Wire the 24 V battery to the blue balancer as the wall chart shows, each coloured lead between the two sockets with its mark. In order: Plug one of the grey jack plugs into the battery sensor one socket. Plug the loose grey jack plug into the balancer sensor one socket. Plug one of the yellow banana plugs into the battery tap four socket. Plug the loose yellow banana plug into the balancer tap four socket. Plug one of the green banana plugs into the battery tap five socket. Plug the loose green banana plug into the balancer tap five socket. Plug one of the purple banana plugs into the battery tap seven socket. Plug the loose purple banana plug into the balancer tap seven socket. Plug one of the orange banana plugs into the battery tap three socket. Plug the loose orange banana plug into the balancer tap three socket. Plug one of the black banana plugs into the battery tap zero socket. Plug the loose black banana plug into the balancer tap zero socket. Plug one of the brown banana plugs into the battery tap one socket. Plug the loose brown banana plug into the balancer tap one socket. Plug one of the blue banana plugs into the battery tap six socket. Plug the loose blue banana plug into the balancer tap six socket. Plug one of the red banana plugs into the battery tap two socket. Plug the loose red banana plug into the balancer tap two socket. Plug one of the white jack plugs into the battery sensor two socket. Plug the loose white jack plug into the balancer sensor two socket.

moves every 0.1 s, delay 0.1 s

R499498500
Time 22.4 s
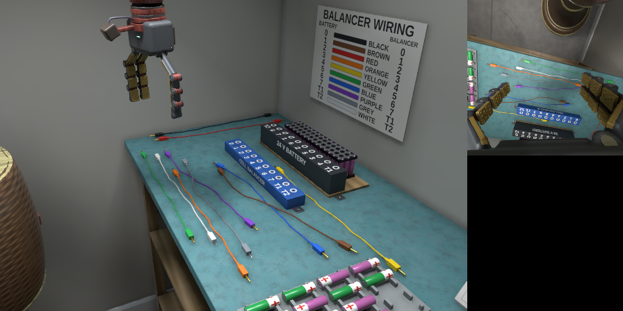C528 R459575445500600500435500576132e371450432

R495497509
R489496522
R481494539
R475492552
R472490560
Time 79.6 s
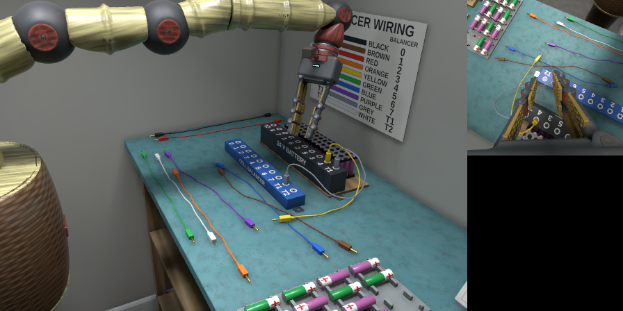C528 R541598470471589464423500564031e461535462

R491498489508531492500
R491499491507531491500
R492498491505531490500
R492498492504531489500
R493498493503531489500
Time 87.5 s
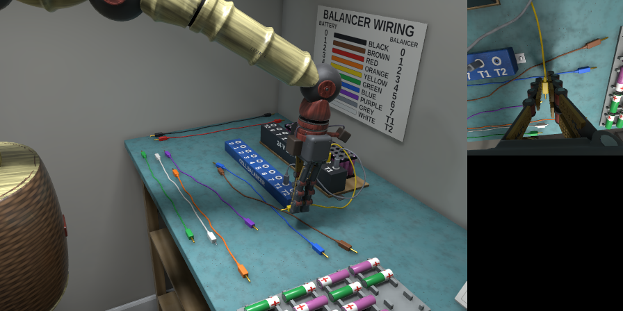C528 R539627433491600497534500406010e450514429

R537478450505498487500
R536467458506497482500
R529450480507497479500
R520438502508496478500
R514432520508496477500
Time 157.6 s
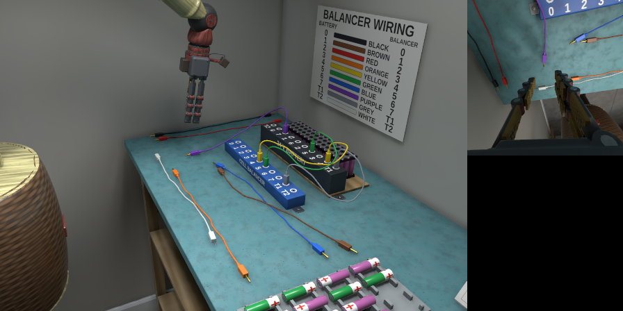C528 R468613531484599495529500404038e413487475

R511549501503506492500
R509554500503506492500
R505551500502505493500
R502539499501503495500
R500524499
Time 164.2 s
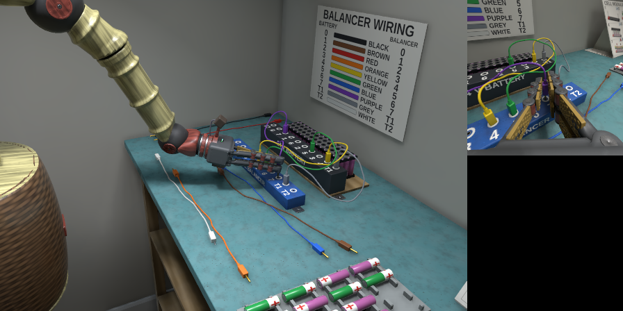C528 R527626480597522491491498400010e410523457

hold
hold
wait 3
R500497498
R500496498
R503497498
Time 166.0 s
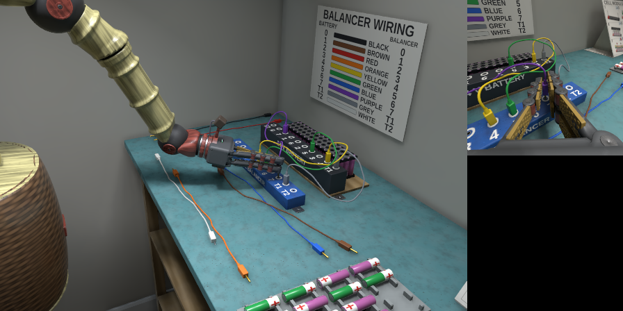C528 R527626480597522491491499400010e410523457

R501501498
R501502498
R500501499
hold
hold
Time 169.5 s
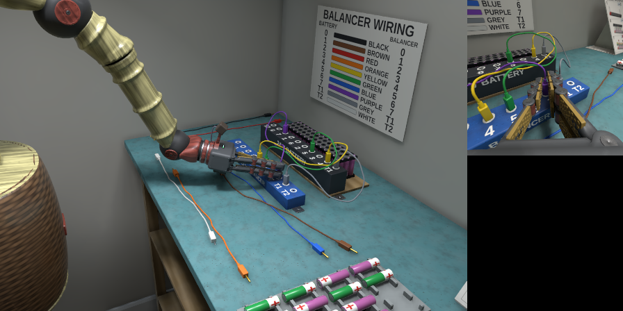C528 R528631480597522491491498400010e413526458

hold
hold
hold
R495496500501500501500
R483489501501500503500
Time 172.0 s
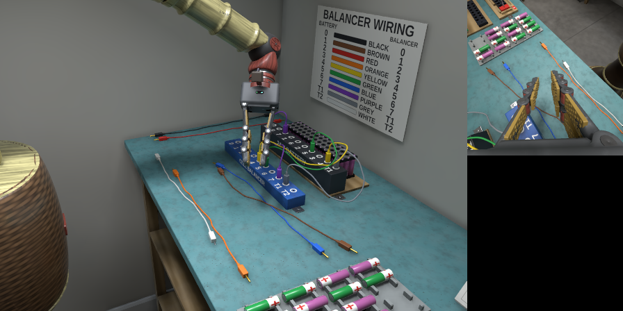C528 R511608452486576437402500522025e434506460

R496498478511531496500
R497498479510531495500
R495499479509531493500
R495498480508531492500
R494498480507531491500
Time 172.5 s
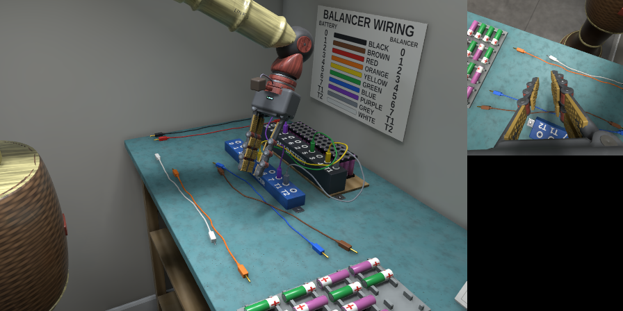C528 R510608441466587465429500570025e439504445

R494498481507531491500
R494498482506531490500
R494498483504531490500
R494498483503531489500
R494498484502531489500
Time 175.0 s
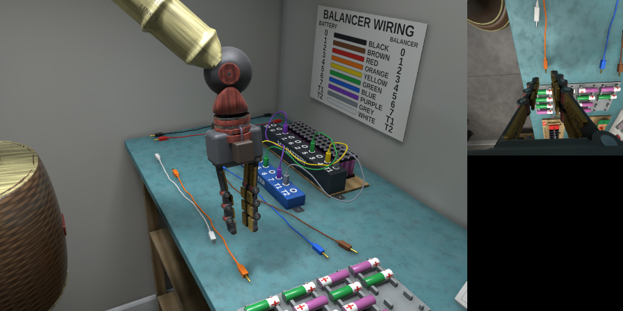C528 R502615401507598483591500541025e411486421

hold
hold
hold
hold
R498514502
R498530503
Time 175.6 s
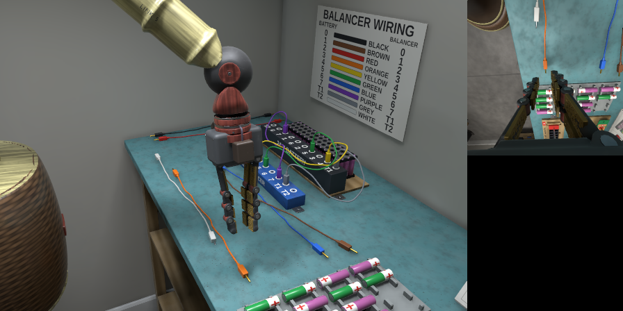C528 R502615401507598483591500541025e411486421

R497548504e523522500
R499552504500499499500e525525500
R497546503
R497530502
R498513501
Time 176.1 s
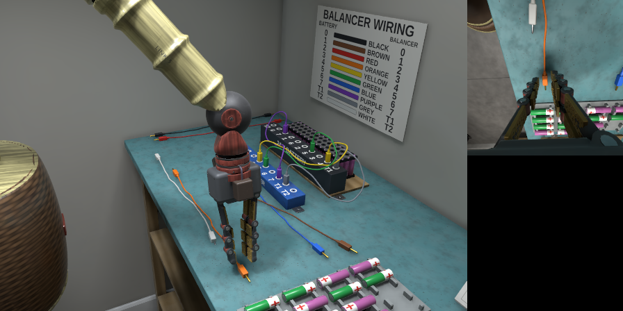C528 R501637403507598483591501542025e420496420

R498505501500500499475
R499501500
hold
hold
hold
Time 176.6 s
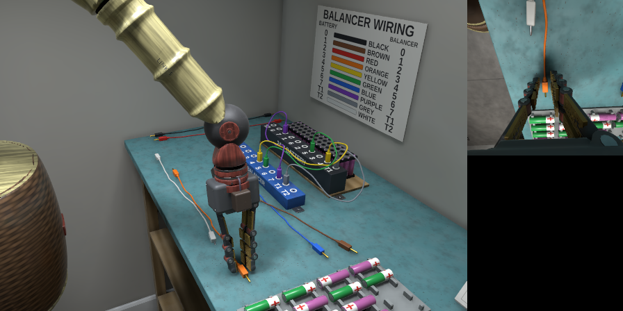C528 R502641403508598484591499542019e421498420

hold
hold
hold
hold
hold
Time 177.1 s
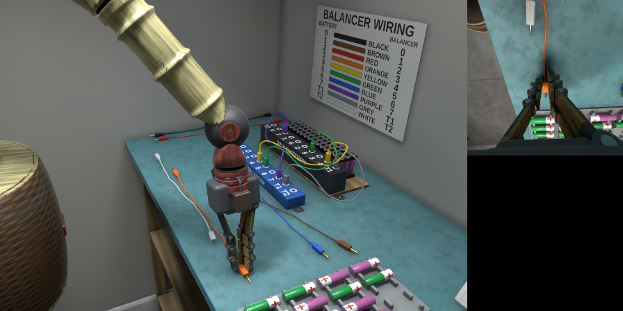C528 R502641403508598484591499542011e421498420

hold
hold
R498484501
R499467501500500501500
R508448504502501501500
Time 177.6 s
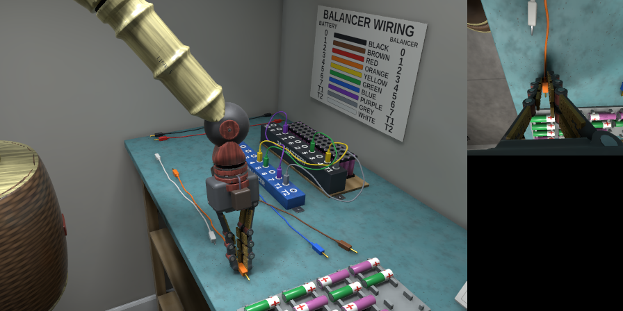C528 R501638403508598483591499542010e421497420

R516442508506504503500
R531443513514508506500
R541450516521511508500
R545458517526514509500
R543464516528516507500
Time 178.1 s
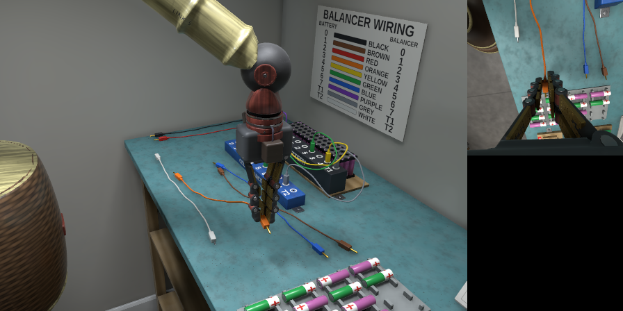C528 R515612409499600504595500530010e423489418

R539467517529518505500
R535469520529519503500
R531472526529520501500
R528476531529520499500
R524480536529520497500
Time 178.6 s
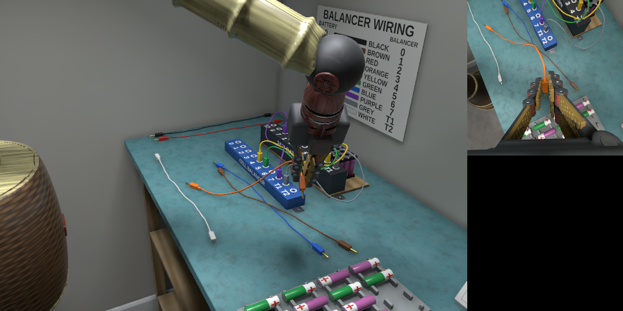C528 R534598419500586551600501498010e438498407

R521483539529520495500
R516488542529520494500
R512491545529520492500
R509493546527520490500
R508494546525520489500
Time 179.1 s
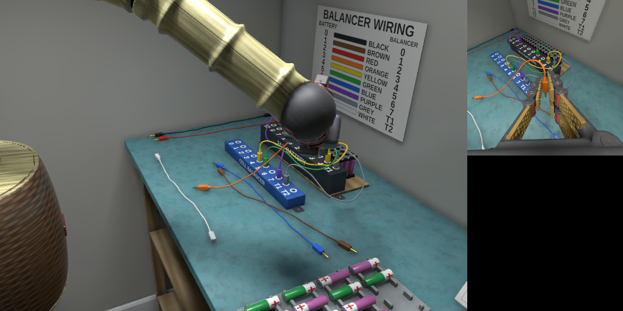C528 R544592440530552580594501465010e436501405

R508495547521520489500
R509495550517520490500
R509494554511521492500
R509493557507522494500
R510493560504522497500
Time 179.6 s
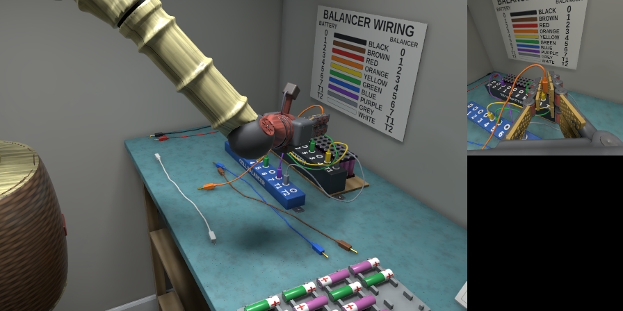C528 R549590465564521574576501435010e429504417

R510499560502520499500
R510517553500517500500
R509538541500514500500
R506551524500509500500
R504550510500505500500
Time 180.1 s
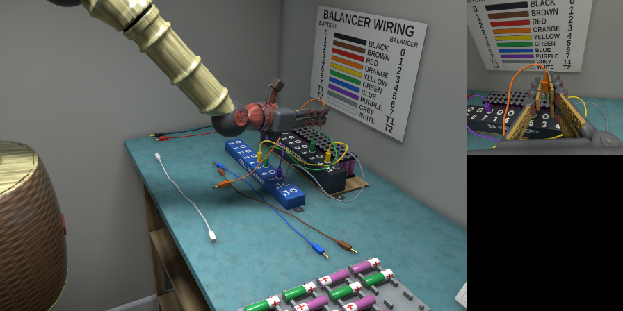C528 R555599490583518553553501415010e425509438

R501536501
R499521500
R499509500
R499507500
hold
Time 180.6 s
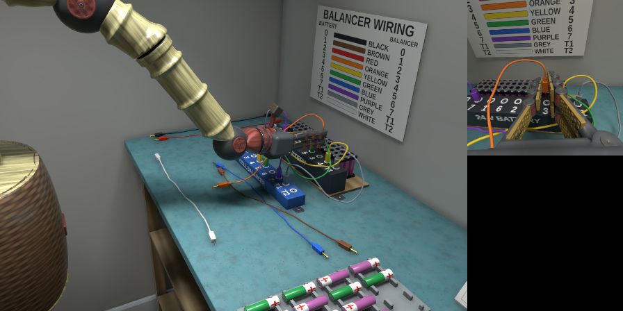C528 R555614492584519550551501414010e430521442

hold
R499498500
hold
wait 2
R499499499
R499500499
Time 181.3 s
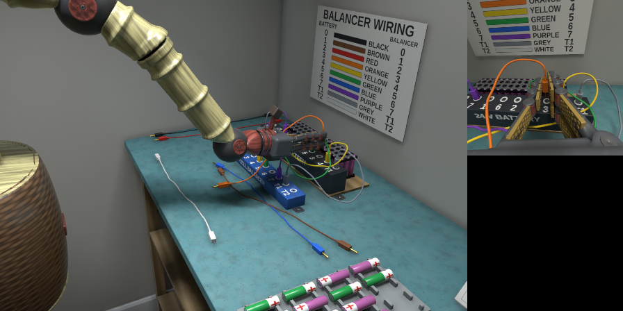C528 R556615492584519550551501414010e430522442

R498501499499500500500
R498503499
R498504499
R499504499
R499504499
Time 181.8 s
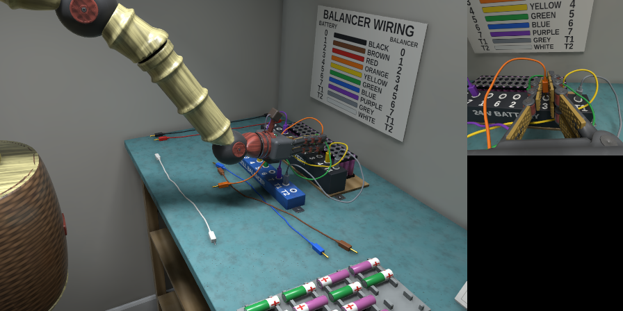C528 R555617491584519550551500414010e431522442

R499504500
R499504500
R498506500
R498506500
R498506500500500501500
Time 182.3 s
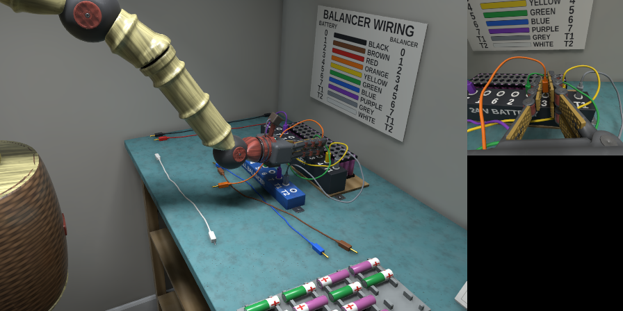C528 R556620491585518550551500414010e432525442

R498507500
R497506500
R497508499
R497510499
R497511499
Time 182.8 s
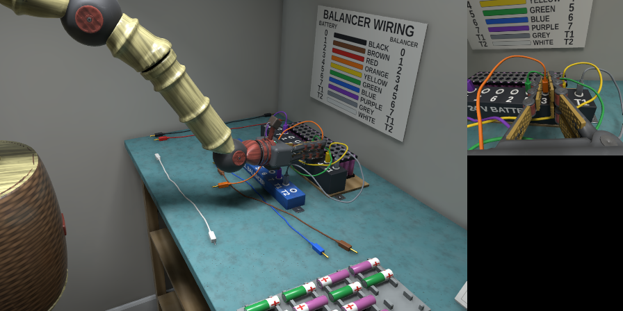C528 R556621491585518550551500414010e433527442

R497513499
R497515499
R496514499
R496516499
R496519499
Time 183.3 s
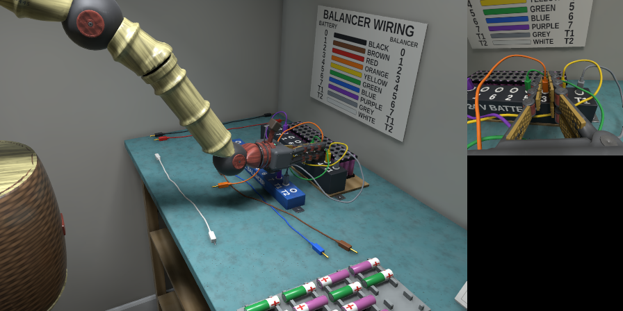C528 R556622491585516550551500414010e434529442

R500499500500500500500
hold
hold
hold
hold
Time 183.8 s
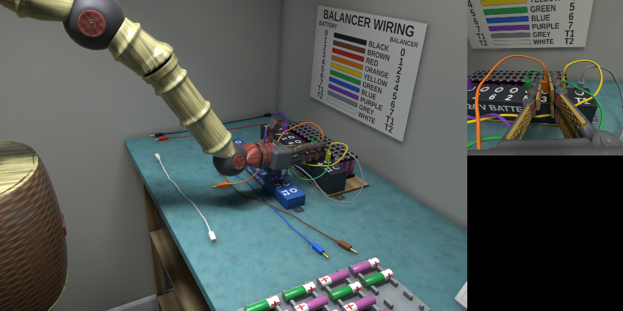C528 R556622491585516551551499414010e433529442

hold
hold
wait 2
R499498499
hold
hold
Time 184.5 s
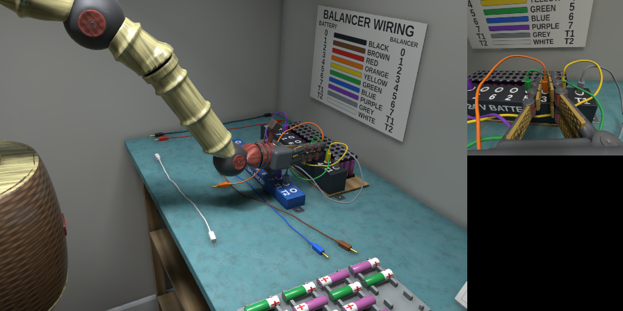C528 R556622491585516551551499414010e433528442

hold
hold
R499498500500500500510
R499498500500500500508
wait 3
R499498499
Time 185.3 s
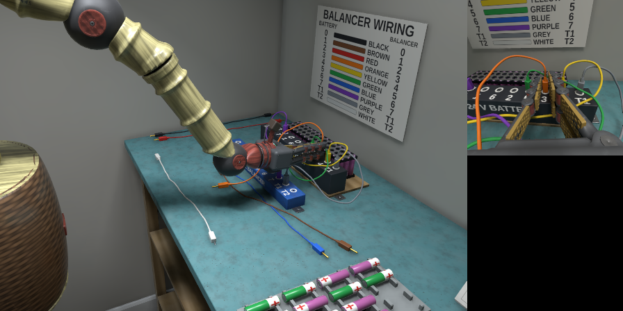C528 R556622492585516551551499414017e433528442

hold
hold
R494495496500500501500
R484489490500501502500
R477477486500499503521
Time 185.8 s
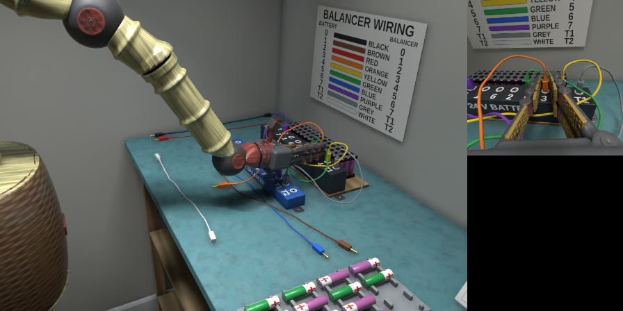C528 R554622490585517550551500414018e433527442

R476463486499495503500
R481459488498490504500
R488469491496485506500
R492481494494481507500
R494488495493479507500
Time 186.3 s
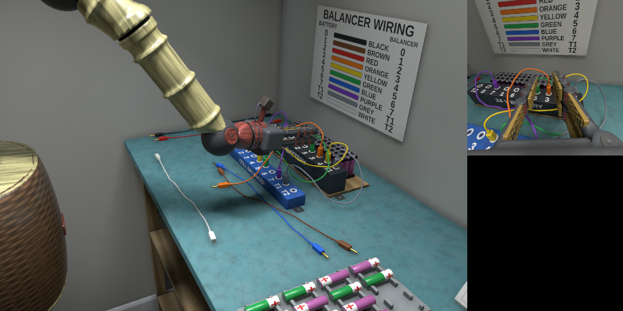C528 R544606485572527564566501425039e426508433

R493490496492477507500
R492491496491476507500
R492491497490475507500
R492492498489473506500
R492493499487471505500
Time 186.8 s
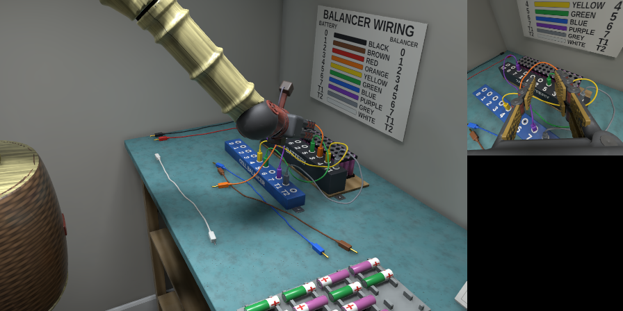C528 R542603483541543580589501454040e433502427

R492494499487469503500
R492494499487468502500
R491496499487467501500
R491496500487468500500
R490497501488468498500
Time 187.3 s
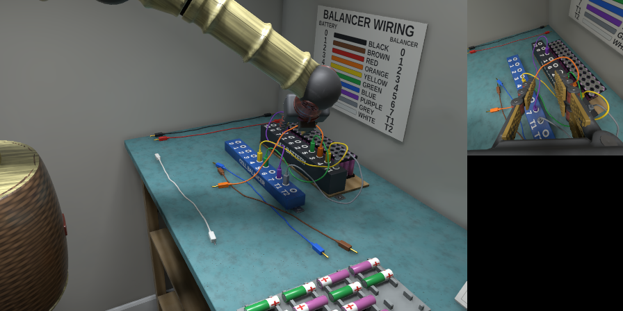C528 R538601483495562578600500506040e447506426

R489496502489468497500
R488496502489467496500
R488497502489467494500
R488498502490468493500
R487498502491468492500
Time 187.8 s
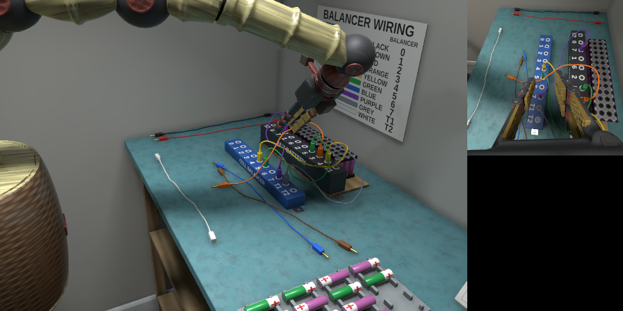C528 R534600483462577552581500559040e458517435

R487498502492468492500
R487498502493467491500e502515527
R486498501494467490500
R485498501495468489500
R486497500497468488500
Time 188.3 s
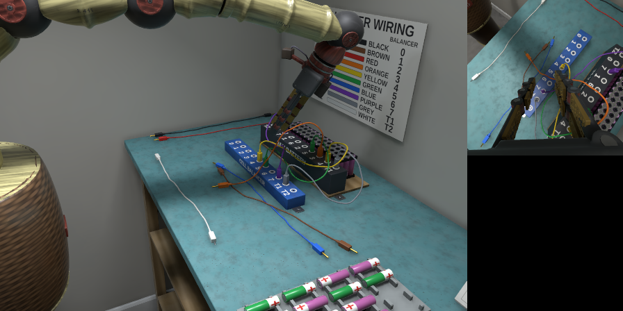C528 R527600484457589515532500595040e456517449

R486498499498468488500
R486499498499468489500
R487498499500468489500
R488498498501468488500
R488498497503468488500
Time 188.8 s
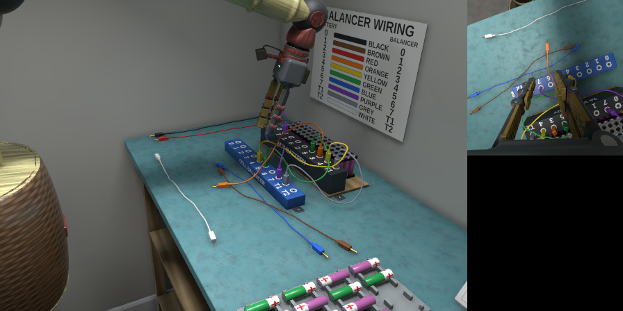C528 R521600483474596494475500597040e443502455

R488499496504468489500
R488499496506468490500
R489499495507469491500
R490499495507469492500
R490500495508468493500
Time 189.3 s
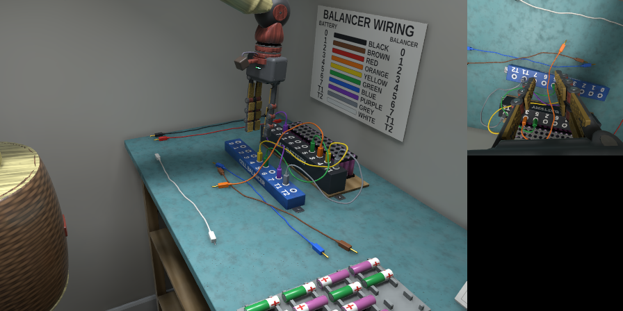C528 R516601482494600495431499572040e430491452

R490500495508468494500
R491499495508468496500
R492499496508467497500
R492500496507467498500
R492500496507467499500
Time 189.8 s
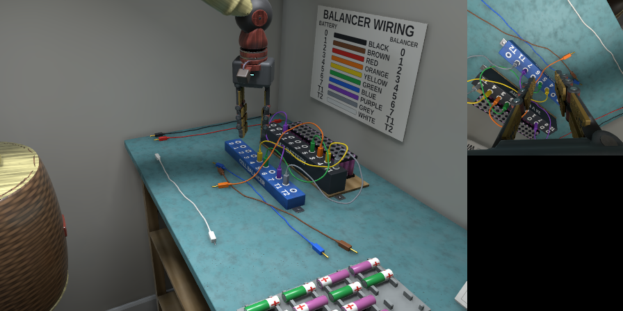C528 R512602480502600508403500523040e421484446

R492499498506467500500
R492500498505466501500
R492500499503466501500
R492500500502466501500
R492499500502466501500
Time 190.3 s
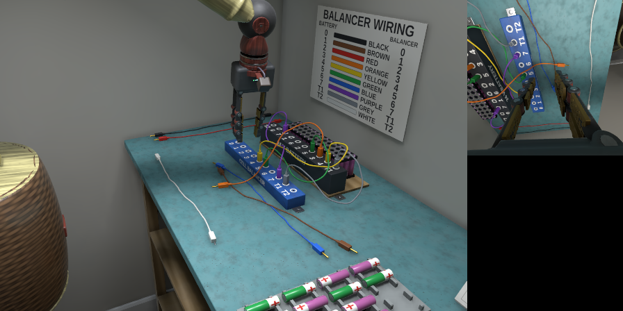C528 R508602479494599516406500465040e422484443

R492499500501466501500
R491500501500466500500
R489501502500466500500
R488500502500466500500
R487500501500467500500
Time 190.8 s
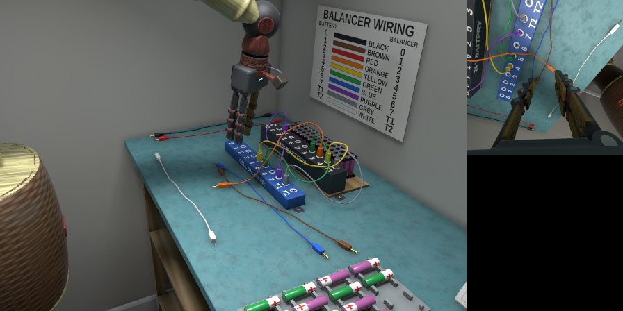C528 R504603480484598510443499418040e424486445

R485502501500467500500
R482503501500468500500
R480505501500470500500
R478507501500476500500
R479510500500485500500
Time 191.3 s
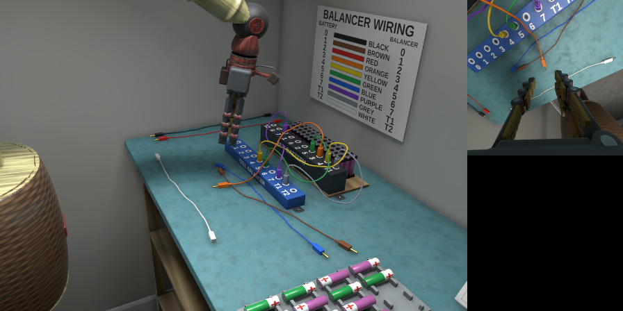C528 R494606481482598500500500400040e421485449

R483509498500493500500
R491504498
R497500499
hold
hold
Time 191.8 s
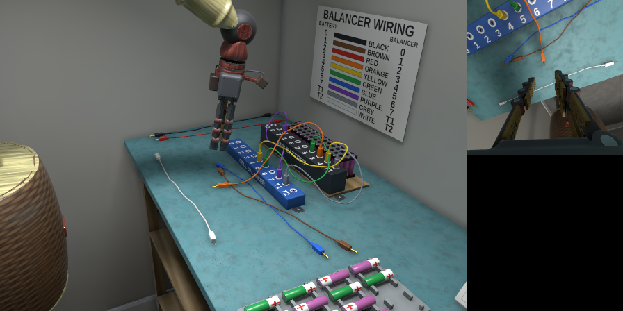C528 R490609481482598498506499400040e419485449

R503510500500499500485
R506524501501498500500
R510541502501495500500
R512549503500493500500
R510553503500494500500
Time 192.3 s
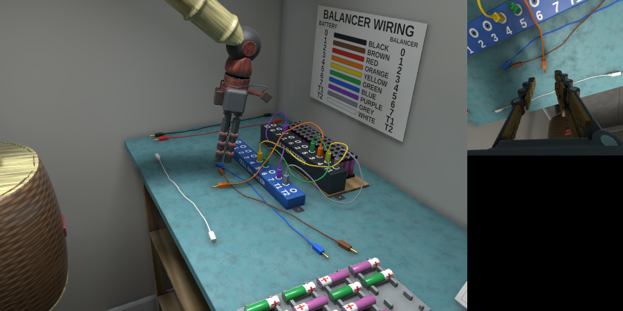C528 R494623482481598497512500401035e427494453

R506549502500495499500
R502535500
R499520499
R499509499
R499504499
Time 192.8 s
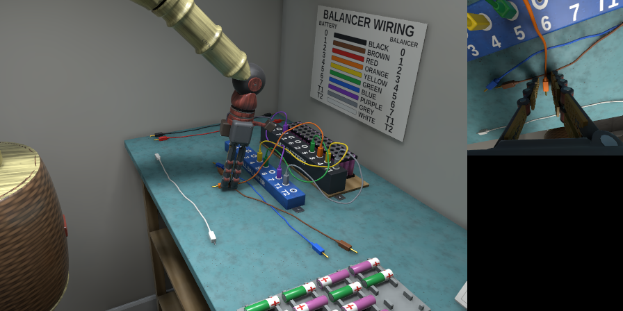C528 R496640483481598496517500401025e433504455

R499503499
hold
R499503499501500500490
R499503499501500500490
R499502499501500500490
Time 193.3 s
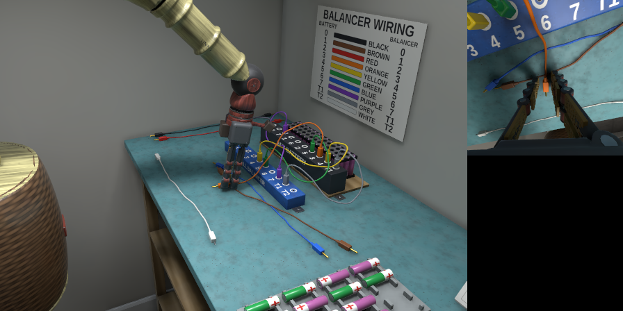C528 R496640483482598497516499401025e433504455

hold
R499502500501500501490
R498502500501500501485
hold
hold
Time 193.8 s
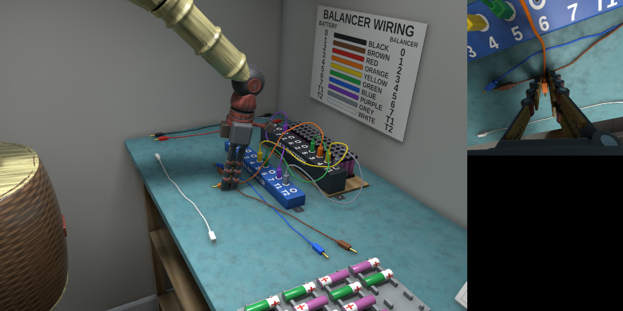C528 R496640483482598496516499401015e433504455

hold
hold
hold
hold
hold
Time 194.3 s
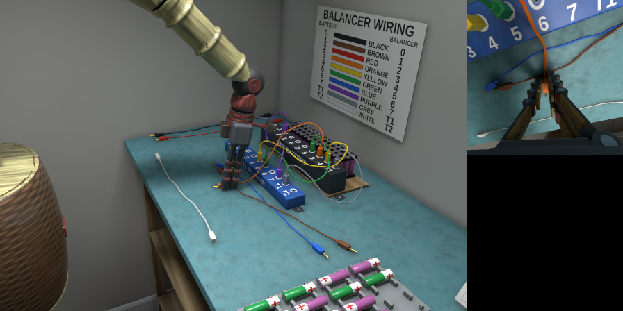C528 R496640482482598496516499401011e433504455

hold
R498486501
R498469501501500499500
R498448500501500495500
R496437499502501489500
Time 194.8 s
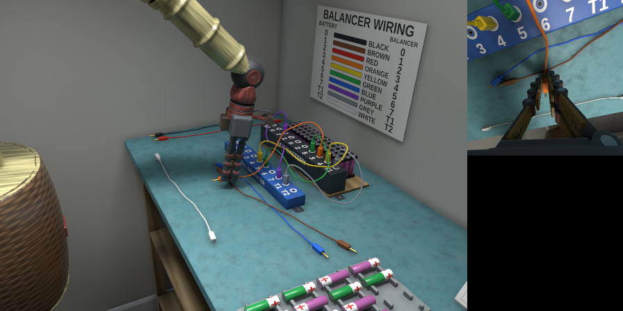C528 R496630483485599498516500401012e428496453

R497434501503503480500
R498440504504504473500
R502449510503504469500
R506457516503504469500
R509468519503503473500
